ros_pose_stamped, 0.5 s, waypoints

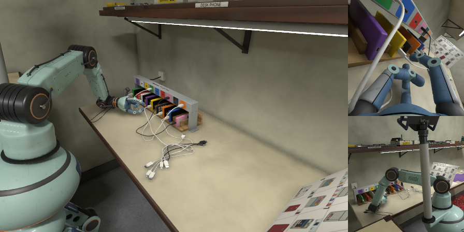R 511 208 52, 64 -77 -3, -77 -63 11, 26, tips 0 29 103, 15 8 146, -15 9 147. Base. Camera 1 -731 536, 55 69 -46, 79 -62 1
pose: {position: {x: 0.5114, y: 0.2084, z: 0.0523}, orientation: {x: 0.665, y: -0.270, z: 0.612, w: 0.331}}
gripper: {position: 0.0264}
thumb: {thumb_x: 0.0000, thumb_y: 0.0289, thumb_z: 0.1026}
index: {index_x: 0.0153, index_y: 0.0084, index_z: 0.1462}
middle: {middle_x: -0.0150, middle_y: 0.0086, middle_z: 0.1471}
base: {forward: 0.0000, left: 0.0000, turn_left: 0.000}

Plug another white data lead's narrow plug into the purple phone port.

pose: {position: {x: 0.4685, y: 0.1689, z: 0.1431}, orientation: {x: 0.655, y: -0.438, z: 0.572, w: 0.229}}
thumb: {thumb_x: 0.0000, thumb_y: 0.0296, thumb_z: 0.1025}
index: {index_x: 0.0153, index_y: 0.0083, index_z: 0.1463}
middle: {middle_x: -0.0147, middle_y: 0.0083, middle_z: 0.1470}
base: {forward: 0.0002, left: 0.0000, turn_left: 0.000}
